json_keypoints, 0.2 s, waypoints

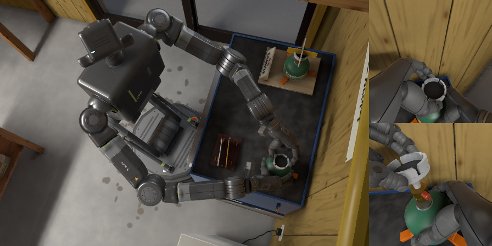R 658 -10 51, -1 77 -64, 100 3 2, 94, tips 21 -10 123, 23 99 125, 4 100 125, -12 98 121, -27 93 108. L 656 -7 171, 19 -60 -78, -95 -31 0, 46, tips 16 -15 125, 24 -76 125, 6 -76 125, -10 -43 56, -22 -41 51. Base. Camera 624 -323 1424, -26 21 -94, 86 50 -13
{"right": {"points": [659.0, -102.6, 128.0, 601.2, -11.8, 50.1, 715.1, -8.6, 52.7], "thumb": [20.9, -9.5, 123.2], "index": [22.7, 99.4, 124.8], "middle": [4.4, 99.5, 125.2], "ring": [-12.1, 97.6, 121.4], "little": [-27.3, 92.6, 108.0]}, "left": {"points": [632.5, 64.5, 264.0, 624.2, -17.0, 170.4, 687.3, 3.2, 170.7], "thumb": [15.8, -14.7, 124.5], "index": [23.7, -76.1, 125.4], "middle": [5.9, -75.9, 125.5], "ring": [-10.3, -42.9, 56.2], "little": [-21.9, -41.4, 50.8]}, "base": [0.0, 0.0, 0.000]}

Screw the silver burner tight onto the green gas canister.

{"right": {"points": [659.4, -102.2, 120.0, 608.5, -12.0, 41.7, 707.3, -9.1, 43.3], "thumb": [15.0, 34.6, 124.2], "index": [22.1, 73.5, 126.8], "middle": [4.1, 85.2, 124.6], "ring": [-12.2, 91.3, 122.1], "little": [-27.7, 94.0, 107.2]}, "left": {"points": [634.5, 64.6, 260.8, 632.5, -12.7, 165.4, 681.8, 3.2, 165.6], "thumb": [19.1, -57.7, 110.5], "index": [21.4, -54.1, 120.2], "middle": [5.7, -53.2, 117.8], "ring": [-10.6, -42.4, 55.8], "little": [-21.5, -41.4, 50.7]}, "base": [0.0, -0.1, 0.000]}
